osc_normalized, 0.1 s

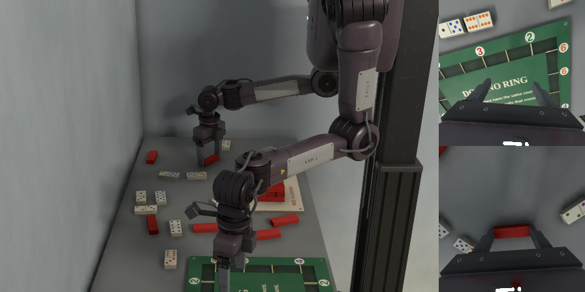R 399 -255 15, 0 1 -100, -61 -79 -1, 74. L 322 439 76, 0 0 -100, -34 -94 0, 90. Base. Camera 330 1409 813, 2 -91 -41, -100 -2 0

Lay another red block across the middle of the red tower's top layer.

[-0.001, 0.003, 0.029, 0.000, 0.000, 0.000, -0.16, 0.000, 0.000, 0.000, 0.000, 0.000, 0.000, -0.63, 0.000, 0.000, 0.000]
